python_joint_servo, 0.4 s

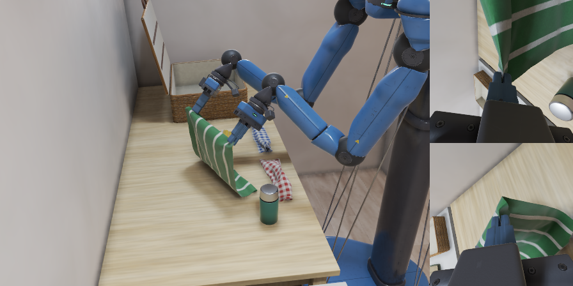R joints 7 19 112 22 -90 22, 638 -199 271, 65 30 -70, -15 -85 -51, 2. L joints -40 15 114 -42 -101 -64, 533 25 256, 66 31 -69, -73 4 -68, 2. Torso joints 716. Base. Camera 656 1140 926, -5 -86 -52, -99 9 -6
right.servo_j([0.120, 0.326, 1.956, 0.383, -1.565, 0.377])
right.gripper.move(0.002)
left.servo_j([-0.702, 0.266, 1.984, -0.737, -1.768, -1.117])
left.gripper.move(0.002)
torso.move(0.716)
base.move(0.000, 0.000, 0.000)

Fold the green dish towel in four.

right.servo_j([0.067, 0.398, 1.781, 0.322, -1.518, 0.382])
right.gripper.move(0.000)
left.servo_j([-0.599, 0.298, 1.880, -0.629, -1.711, -1.130])
left.gripper.move(0.000)
